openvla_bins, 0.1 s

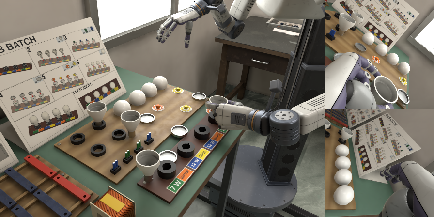R 47 -255 1066, -31 87 39, -83 -5 -55, 96, tips 15 -12 123, 21 106 124, 4 106 125, -13 107 122, -28 104 102. L 177 -16 860, -12 -28 95, 99 -4 11, 34, tips 14 -14 124, 15 -81 125, 6 -45 63, -10 -43 56, -22 -42 51. Base. Camera 1358, 1 -84 -55

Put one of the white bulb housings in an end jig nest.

128 128 128 128 128 128 255 128 128 128 128 128 128 128 128 128 128 128 128 128 128 128 128 128 128 128 128 128 51 128 128 128 128 128 128 128 128 128 128 128 128 128 128 128 128 128 128
